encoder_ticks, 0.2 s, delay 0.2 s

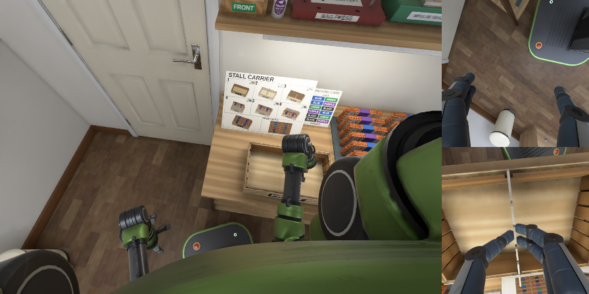R joints 26 -17 121 -37 -100 -99, 303 -392 110, 4 5 -100, 41 91 6, 0, tips 0 -9 145, 12 7 146, -12 7 146. L joints 6 -30 110 0 -110 0, 223 236 -14, 17 2 -98, -98 -10 -17, 126, tips 0 75 145, 12 -74 147, -12 -74 147. Torso joints 718. Base. Head -15 62. Camera 93 -17 904, 45 -12 -88, -26 -97 0
2341,1858,3424,1624,910,921,0,0,-9,145,12,7,146,-12,7,146,2115,1705,3299,2046,799,2046,126,0,75,145,12,-74,147,-12,-74,147,718,0,0,2048,1876,2755

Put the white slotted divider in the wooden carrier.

2341,1853,3363,1629,963,961,0,0,-2,143,12,2,144,-12,0,143,2115,1705,3298,2046,799,2047,126,0,75,145,12,-74,147,-12,-74,147,718,0,0,2048,1877,2755
